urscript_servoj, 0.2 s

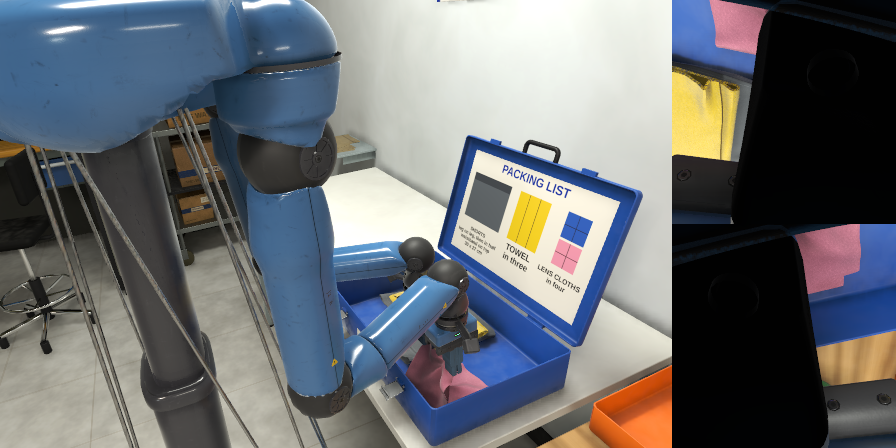R joints -22 -5 107 -2 -97 -72, 406 -95 146, 10 0 -99, 99 5 10, 2. L joints -35 1 101 -4 -97 -53, 400 13 145, 10 1 -99, -99 -5 -10, 2. Torso joints 836. Base. Camera -39 -725 850, 29 86 -43, 93 -35 -7
servoj([-0.3774, -0.0797, 1.8674, -0.0366, -1.6924, -1.2492]) # right
rq_move(250) # right
servoj([-0.6023, 0.0144, 1.7646, -0.0661, -1.6986, -0.9256]) # left
rq_move(250) # left
set_torso([0.836])
set_base([0.000, 0.000, 0.0000])

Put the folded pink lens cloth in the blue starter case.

servoj([-0.3648, -0.0535, 1.8086, -0.0321, -1.6676, -1.2601]) # right
rq_move(245) # right
servoj([-0.5854, 0.0317, 1.7127, -0.0634, -1.6631, -0.9394]) # left
rq_move(246) # left
